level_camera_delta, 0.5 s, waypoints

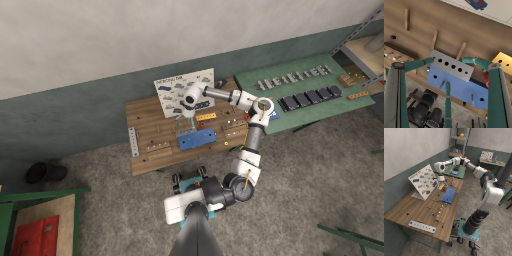R -51 857 357, -17 96 -22, 98 19 10, 84, tips 0 -48 199, 42 25 200, -42 24 199. Base. Camera 938, 0 93 37, 100 0 0

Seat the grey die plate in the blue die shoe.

R498504501497443505501t500500500i500500500m500500500 B500500500
